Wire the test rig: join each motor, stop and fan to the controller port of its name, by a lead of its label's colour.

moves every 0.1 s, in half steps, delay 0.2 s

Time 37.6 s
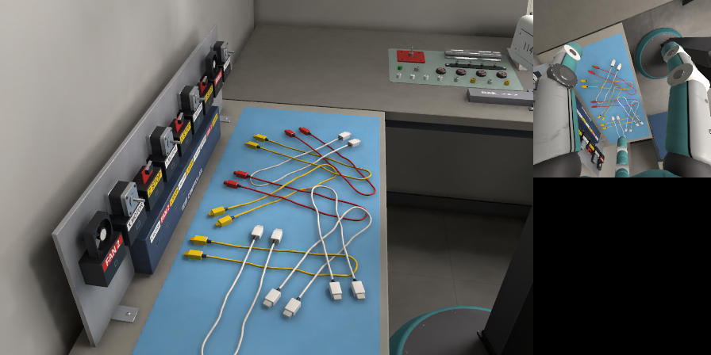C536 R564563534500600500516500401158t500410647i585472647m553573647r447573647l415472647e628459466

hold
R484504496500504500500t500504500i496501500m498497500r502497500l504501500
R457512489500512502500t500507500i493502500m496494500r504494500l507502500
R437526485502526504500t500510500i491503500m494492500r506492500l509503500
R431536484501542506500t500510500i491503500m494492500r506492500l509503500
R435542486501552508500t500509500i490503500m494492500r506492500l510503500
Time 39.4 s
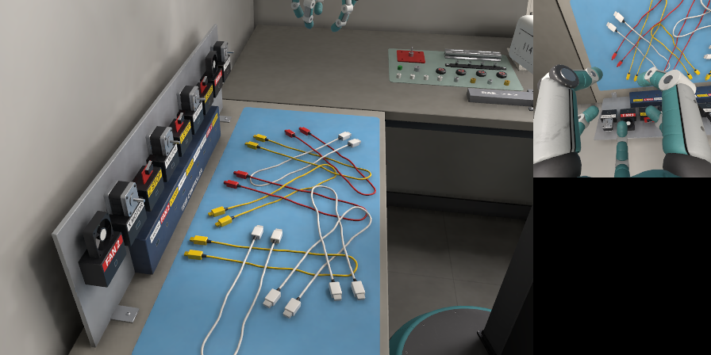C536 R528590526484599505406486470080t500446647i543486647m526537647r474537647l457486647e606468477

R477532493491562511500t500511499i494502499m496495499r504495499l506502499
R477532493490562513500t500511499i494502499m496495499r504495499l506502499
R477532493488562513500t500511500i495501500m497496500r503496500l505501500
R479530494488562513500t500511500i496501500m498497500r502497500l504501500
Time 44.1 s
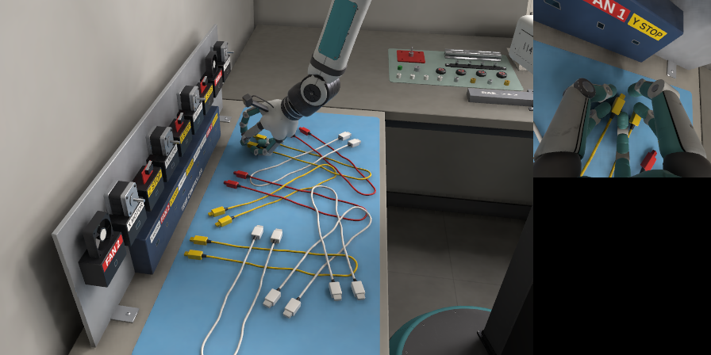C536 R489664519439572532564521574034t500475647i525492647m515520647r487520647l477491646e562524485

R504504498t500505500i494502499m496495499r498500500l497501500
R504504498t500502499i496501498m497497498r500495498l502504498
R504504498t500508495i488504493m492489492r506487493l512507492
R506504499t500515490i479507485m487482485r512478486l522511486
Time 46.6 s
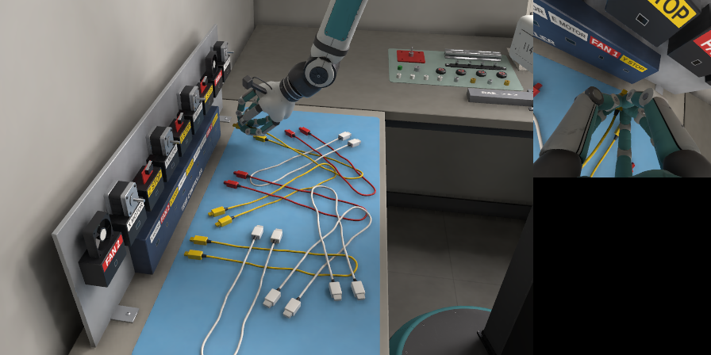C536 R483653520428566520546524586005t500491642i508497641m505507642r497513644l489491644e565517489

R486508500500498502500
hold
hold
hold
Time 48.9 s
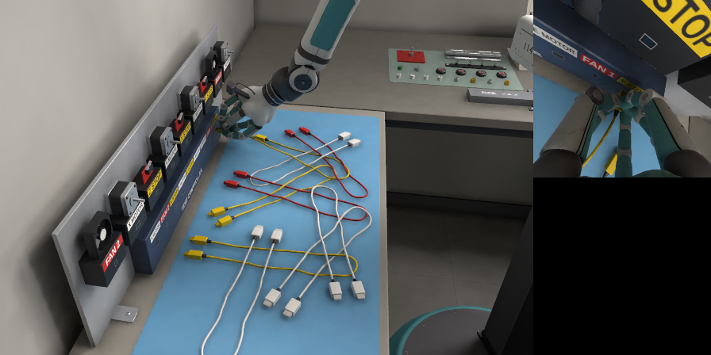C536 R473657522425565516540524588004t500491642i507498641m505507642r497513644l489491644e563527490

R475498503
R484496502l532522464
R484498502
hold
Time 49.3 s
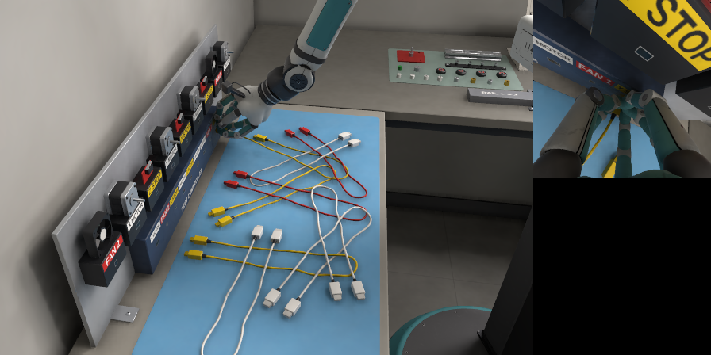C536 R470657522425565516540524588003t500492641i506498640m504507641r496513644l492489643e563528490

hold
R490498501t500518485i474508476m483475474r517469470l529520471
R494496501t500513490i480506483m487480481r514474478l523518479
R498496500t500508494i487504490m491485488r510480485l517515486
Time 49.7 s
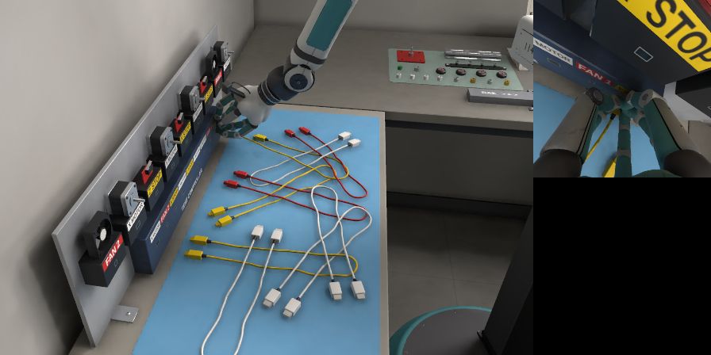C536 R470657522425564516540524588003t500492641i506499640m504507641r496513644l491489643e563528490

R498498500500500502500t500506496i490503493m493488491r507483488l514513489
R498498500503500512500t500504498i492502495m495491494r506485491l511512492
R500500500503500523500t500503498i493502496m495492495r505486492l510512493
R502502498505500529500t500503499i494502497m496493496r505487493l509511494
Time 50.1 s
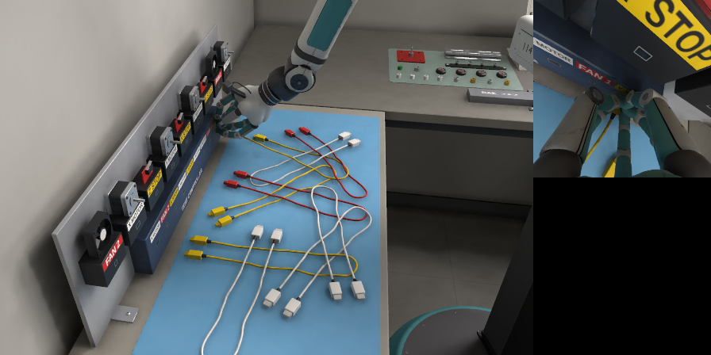C536 R470656522424563516540525588005t500491642i507498641m504507642r495513644l490489643e563528490

R504502498505500531500t500490504i510496505m507508504r494503502l493504503
R506500499505500529500t500487504i513496505m509511504r492505502l490503503
R508498499503500525500t500484504i515495504m510513504r489508502l488502502
R508498499502500516500i512496502m506508501r489507501l490501500
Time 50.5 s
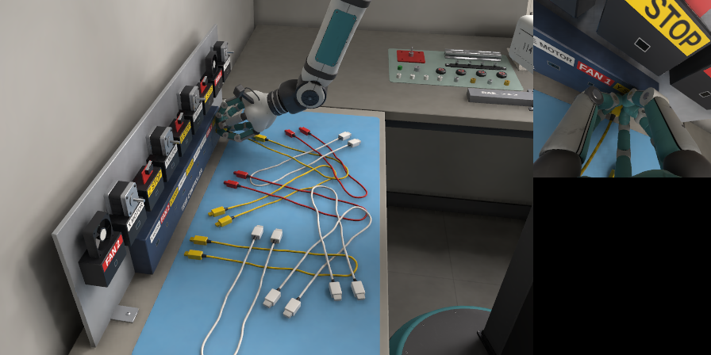C536 R470656522412544518533530589017t500484645i514495645m509513645r492516646l484490646e562535492

Ri510497501r493505500l491502499
R506498499502498504500t500499500i508497502m501502500r499501500l495502500
R510502497503498506500i507498502l499501501
R519508496505496511500i505498502r502499500
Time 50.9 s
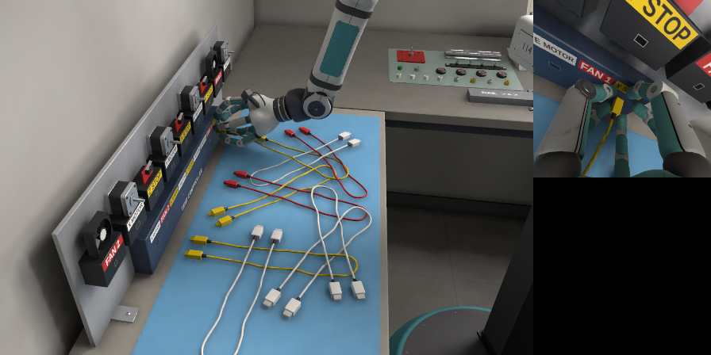C536 R471656522409537519531531590037t500474647i523493645m515520646r482522647l475491646e563538493

R523510497504496515500t500503500i500500501m499499500l501500500
R522512499504496515500i495502500m499498500r503497500l504501500
R516510498504494515500t500501500i497501499m500499500r501499500l502500500
R512508497505496513500t500504498i493502497m497495498r504495498l507502497
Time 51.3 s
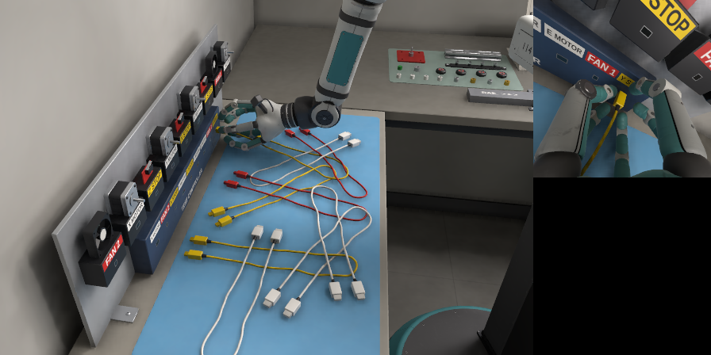C536 R475658521406529517526531591035t500475647i528491648m515521646r484521647l474492647e563542494

R510506499503498508500t500501499i497501499m499499500r501499500l502501499
R506502499502498504500l501500500
Rt500499501
Rt500499501r499501501
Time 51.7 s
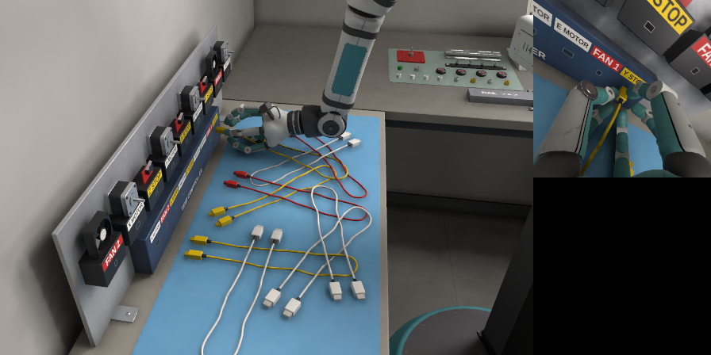C536 R477659521404521515521530593027t500478646i522493646m513518646r487517646l479493646e564548496

hold
Rt500501500i499500500m499499500r501499500l501501500
R500500502t500505500i496501500m498496500r503496500l504502500
R498500502t500505500r503496500l504502500
Rt500505500i496501500m497496500r503496500l505501500
Rt500505500i496501500m497496500r503495500l505501500
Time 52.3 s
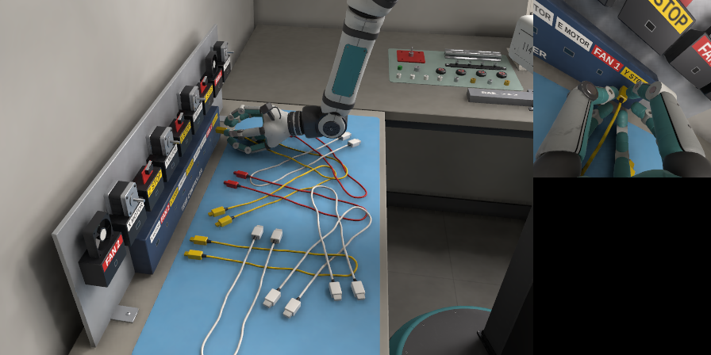C536 R477659521403521515521530593027t500479647i521493646m513517646r488517647l479493647e564549496

Rt500505500i496501500m497496500r503495500l505501500
R500498500t500505500i496502500m497496500r503495500l505502500
Rt500505500i496502500m497496500r504495499l505502500
R500498500t500505500i495502500m497496500r504495499l505502500
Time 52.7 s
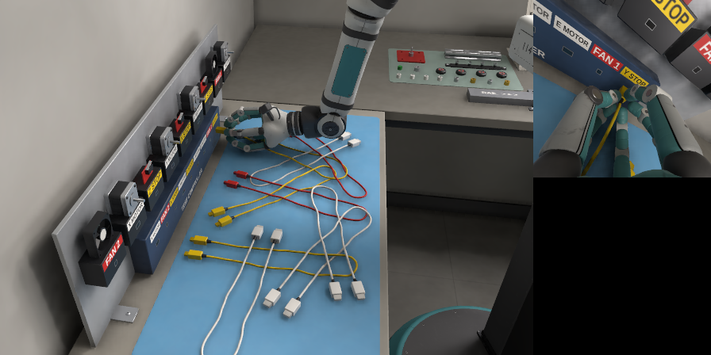C536 R476660521403521515521530593014t500485647i517494646m509513647r491512647l485495647e564549496

R498496500t500506500i495501500m497496500r504495501l506502500
R494496501t500506499i495501499m496495499r505494501l507502499
R490494503t500507499i494502500m499499499r505493500l509503501
R483492504t500508499i494502499r506492498l510503499
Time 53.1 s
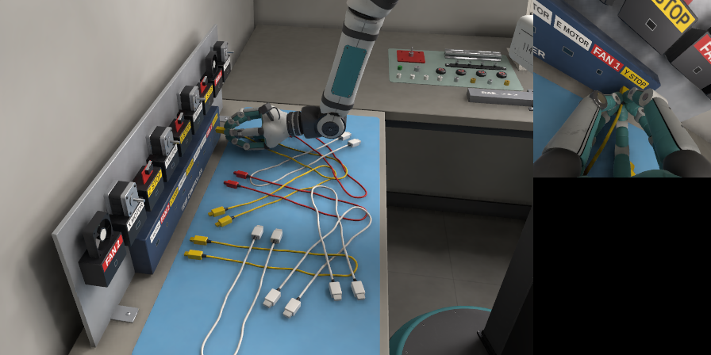C536 R476660521403521515521530593006t500490648i513496647m507510648r494508648l488496648e564550496

R475492503t500509499i496501499
R469492506t500512495i488503493m491488493r509487492l517505492
R469492508t500510493i487502493r508486492l517504492
R471492511
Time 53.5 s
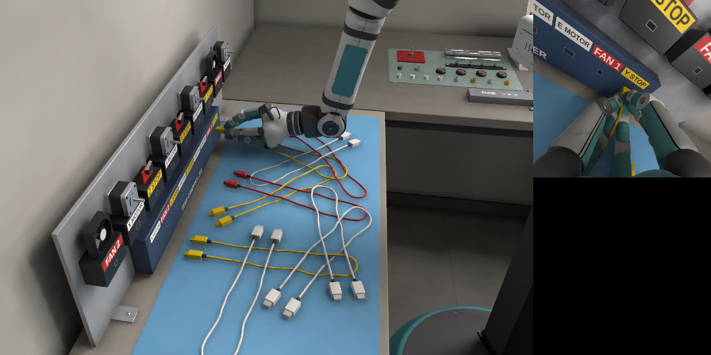C536 R476659520403522515521530593004t500493650i512498649m508511648r496508651l490498651e564550496

hold
R471494507t500511494
hold
hold
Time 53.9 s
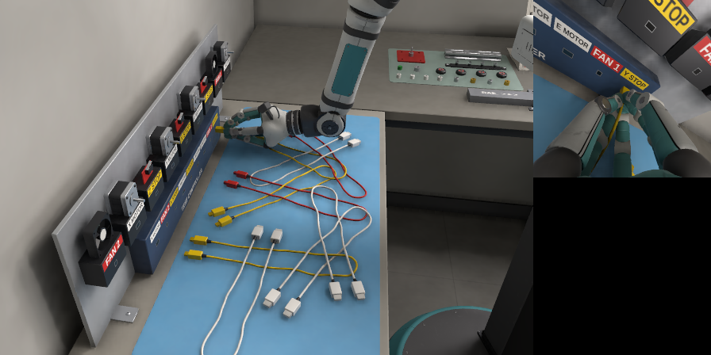C536 R476659521404522515521530593001t500492649i511497648m508508648r497506650l491497651e564549496

R481496504
R494496501
R500496500
R504496498
Rt500503497i494502496m495496496r503495497l509503496
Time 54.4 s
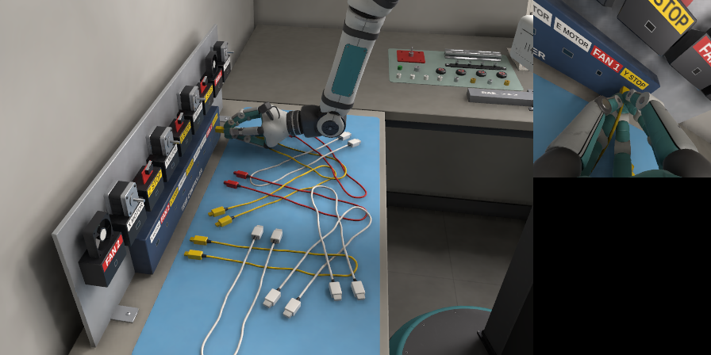C536 R476659521403521515521530593001t500492649i511497648m508508648r497506650l491497651e564549496

Rt500490498i507498498m503506498r493507499l494498497
Rt500478500i515495499m508513499r487516497l484495496
Rt500482499i515495499m508513499r485519496l483494496
Rt500489499r488515496l486496497
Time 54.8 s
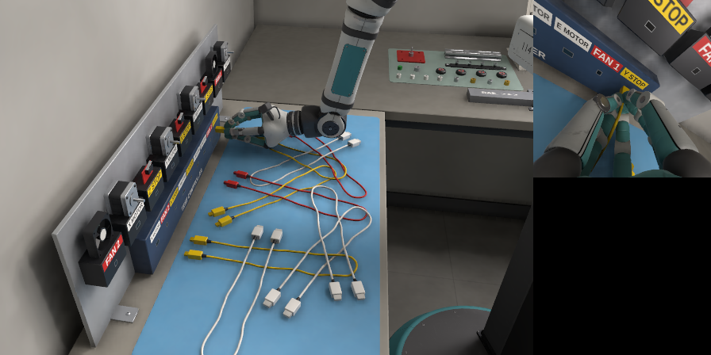C536 R476659521403521515521530593005t500490648i512496648m509510648r496507651l489496652e564549496

Rr494507499
Rr498502500
hold
hold
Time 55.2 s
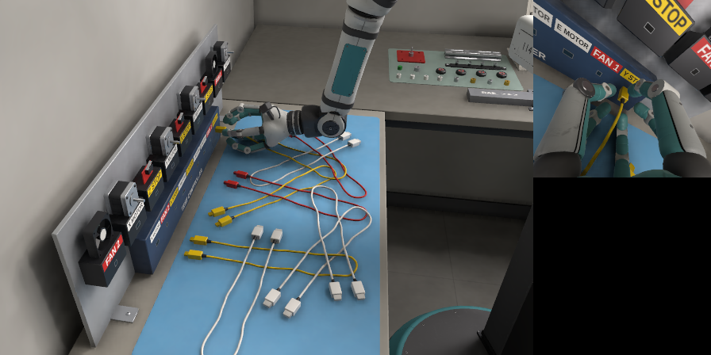C536 R476659521403521515521530593039t500472647i526492647m516522647r483523646l475492647e564549496

Rr500500501
hold
R504498498r501500500
R508496499
R510494499
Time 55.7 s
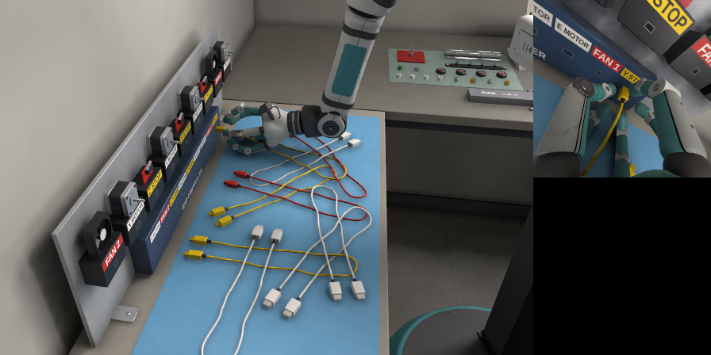C536 R476659521403521515521530593041t500472647i527491647m517523647r483523647l474491647e564549496

R516490498
R523484493
R531468477499504492500
R535456456498508480500
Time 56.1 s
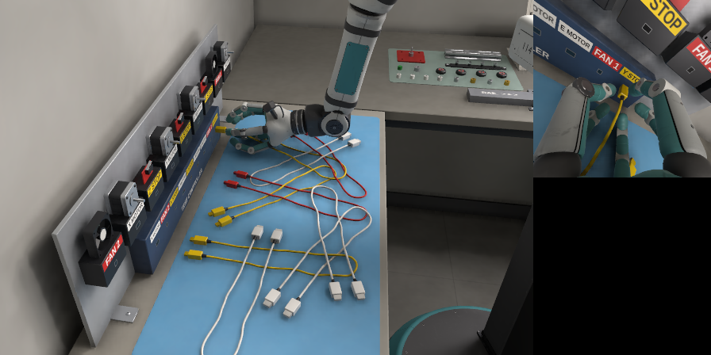C536 R479658520403521515521530593040t500472647i527491647m517523647r484523647l474491647e564547497

R525458426496518463500
R513470403496526449500
R504486392490530447500
R498502393482530450500
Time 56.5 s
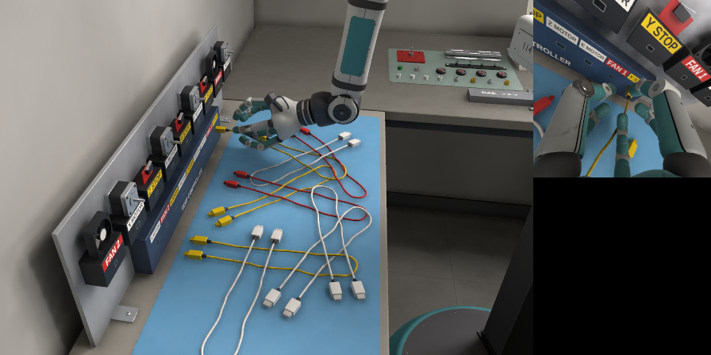C536 R485651510411540523535527590040t500472647i527491647m517523647r484523647l474492647e562530489

R495518405479524459500
R492530431483516476500
R496532461489508489500
R500518486
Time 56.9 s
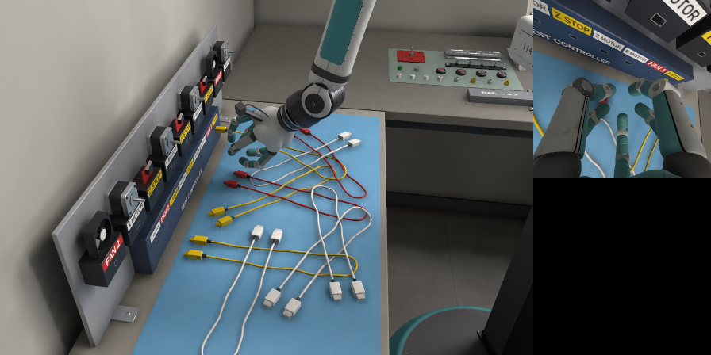C536 R484655487435570531560522577040t500472647i527491647m517523647r484523647l473492647e559515464

hold
hold
hold
hold
R503508508500496498500
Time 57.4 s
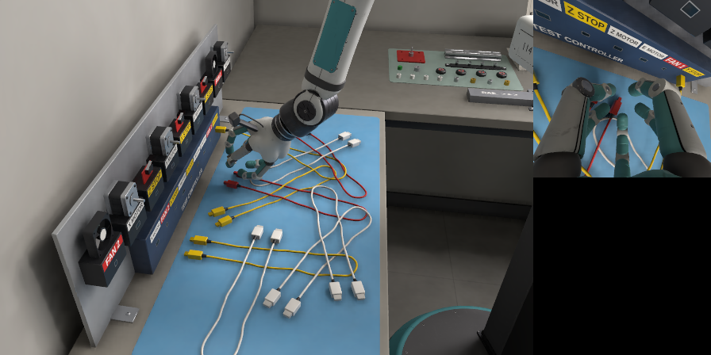C536 R484657486437572530561522576040t500472647i527491647m517523647r484523647l473492647e558517463

R506516515500494498500
R507522511500496500500
R504522504
R502522502
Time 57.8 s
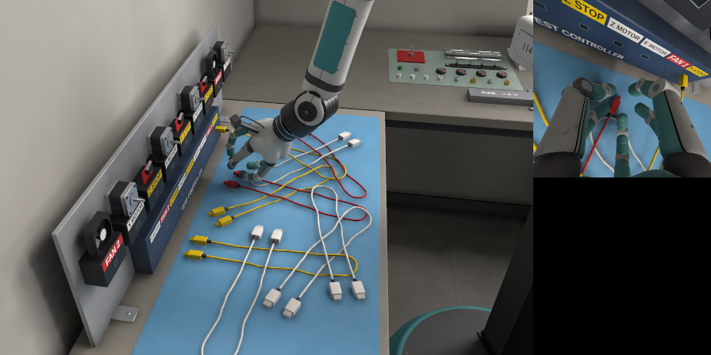C536 R484660487437572529560521577040t500472647i527491647m517523647r484523647l473492647e558518464

R502516500t500502500i498501500m499499500r500498500l502501500
R504512498t500505500i495502500m497496500r503496500l506502500
R504508498t500508500i492503500m495493500r503494501l508503500
R502506500t500510500i490503500m493491500r504491501l509504500
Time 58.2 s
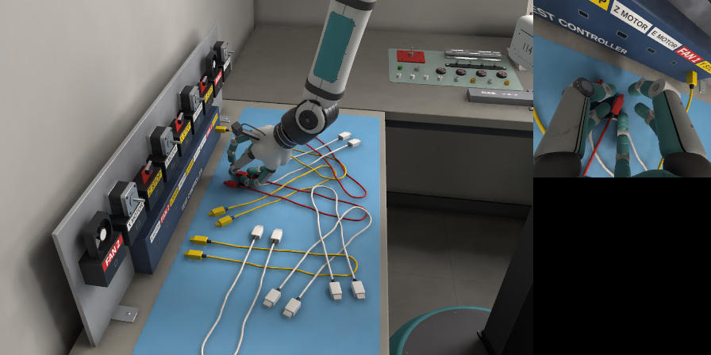C536 R485664487437572529559521578038t500473647i526492647m516522647r486522646l476491646e557522465

R502506500t500505500i495502500m497495500r503490500l504503500
Rt500505500i494502500m496495500r500494500l502502500
R502504498t500503499i496501498m497496498r500494498l504503498
R502506498t500510495i486504492m491488492r505486492l513507492
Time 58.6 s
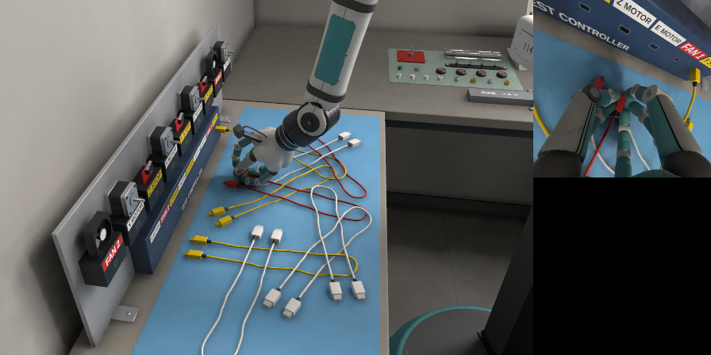C536 R486665487437572529560521578020t500482647i518495647m511515647r493517647l484492647e556523465

R502506498t500517490i477507484m485480484r512476484l524511484
Rt500520486i473509479m483477479r514471477l528513478
Rt500517488i477508482m485480481
R502498500t500516489r512474479
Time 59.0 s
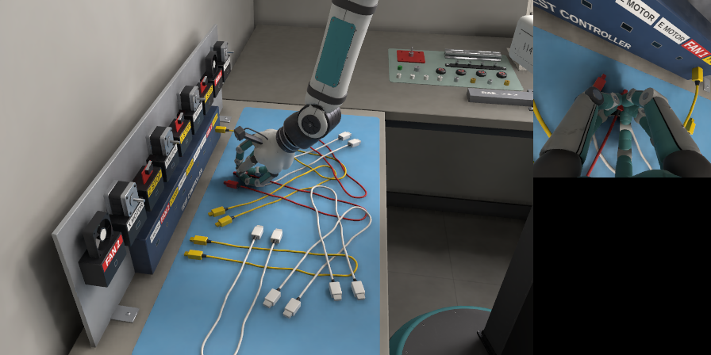C536 R486666487437572529559521578007t500490644i509497642m506507643r497514645l489492645e556524465

R502492500
R502482500
R502474500
R502470500
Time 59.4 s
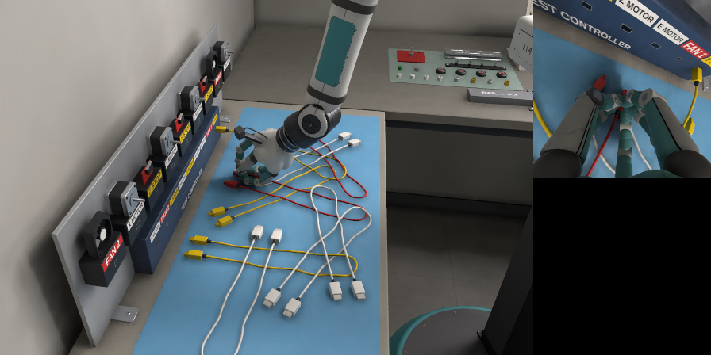C536 R486665487437572529559521578005t500490643i508497642m506507643r498514644l489492644e556523465

R502470502
R502480502
hold
hold
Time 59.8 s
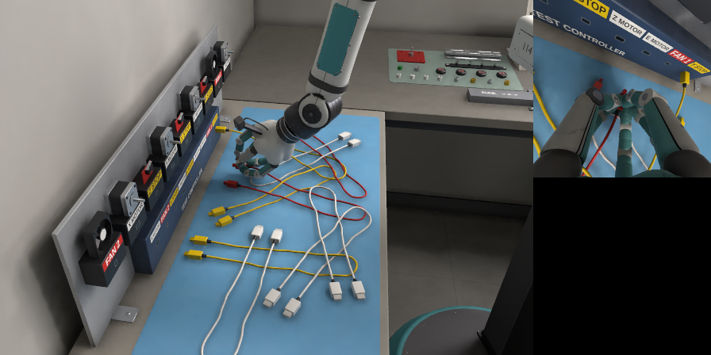C536 R486660487437572529559521578005t500491643i508497642m506507643r498514644l489492644e558518464

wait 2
R495470524502494504500
R488448551501488510500
R474464582502480514500
R465498595502476516500
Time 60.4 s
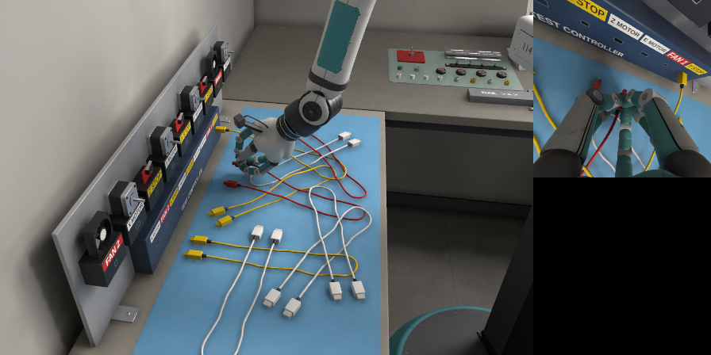C536 R486658488436571528558521579005t500491643i508497642m506507643r498514644l489492644e559516466

R459518576501482512500
R461524544501492508500
R476516517
hold
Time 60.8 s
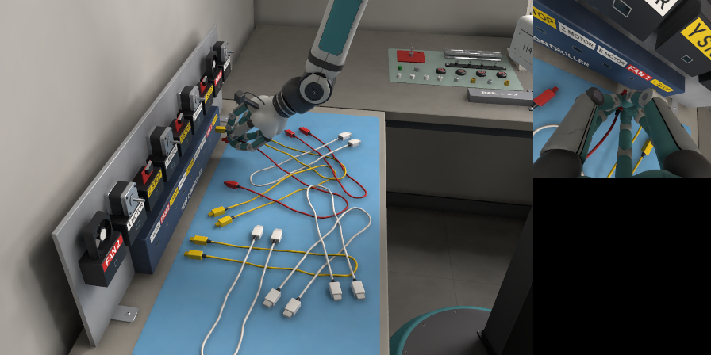C536 R478655506425564519544526586005t500491643i508497642m506507643r498514644l489492644e561520481

hold
hold
R502498500
R498498500
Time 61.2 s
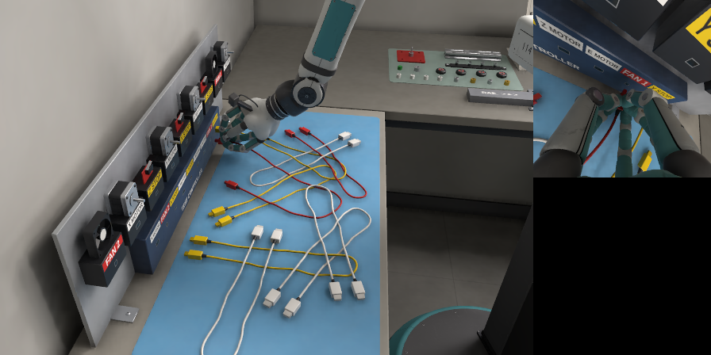C536 R475657508424563519543526587005t500491643i508497642m506507643r498514644l489492644e561524482

R494498501500498500500
R490498501
R490498501
R492496501
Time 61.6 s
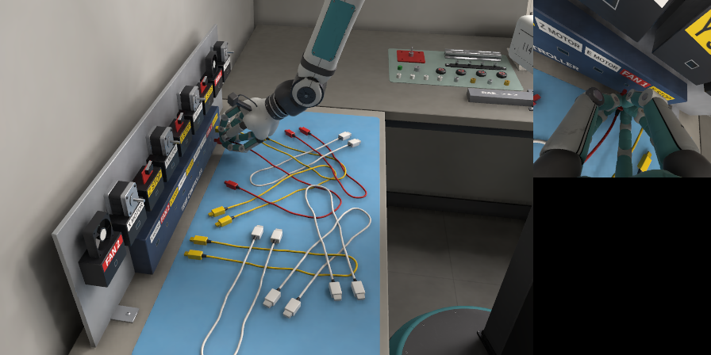C536 R474657508424563518542526587005t500491643i508497642m506507643r498514644l489492644e561524482

R494496501
R496498502
R494498501
R492498501
